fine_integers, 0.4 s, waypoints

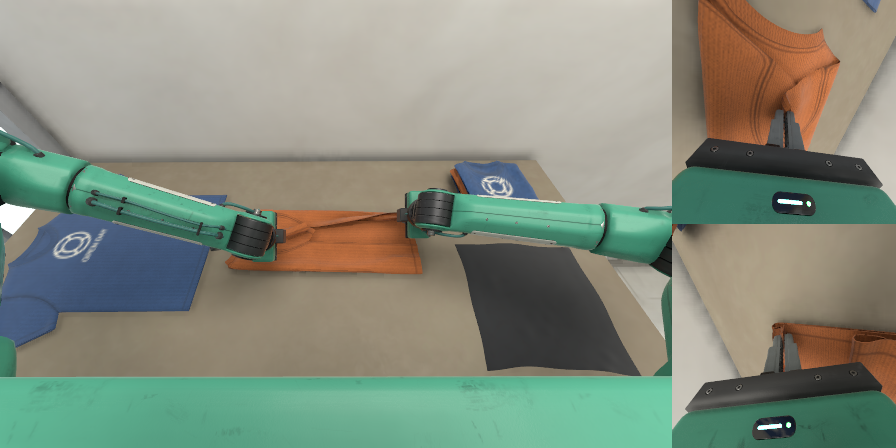R 603 -195 828, 57 1 -82, -82 0 -57, 4. L 538 161 829, 56 1 -83, 83 0 56, 4. Base. Head 0 52. Camera 130 0 1409, 61 0 -79, 0 -100 0
60261,-19507,82765,-18741,18613,-5793,418,53754,16149,82947,18750,18910,5918,371,0,0,0,-11,9066

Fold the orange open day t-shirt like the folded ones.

59571,-19506,82891,-18733,18620,-5815,0,52714,16123,83094,18631,18949,6006,23,4,14,2,-10,9066
